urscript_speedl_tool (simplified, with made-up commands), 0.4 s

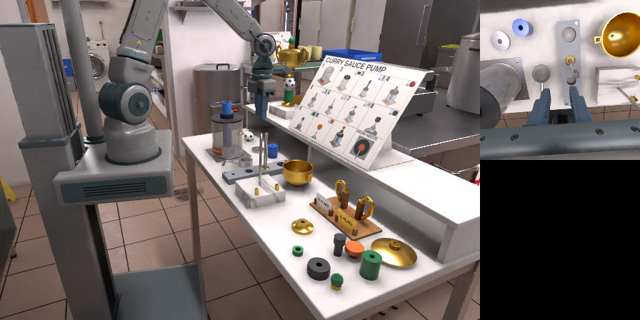R 70 312 1071, -1 100 0, 41 0 -91, 27. Base. Camera 527, 0 41 91, 100 0 0

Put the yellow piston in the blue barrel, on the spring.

speedl(in_tool([0.015, 0.066, 0.060, 0.00, 0.00, 0.00]), a=5)
rq_move(193)
set_base([0.000, 0.000, 0.000])
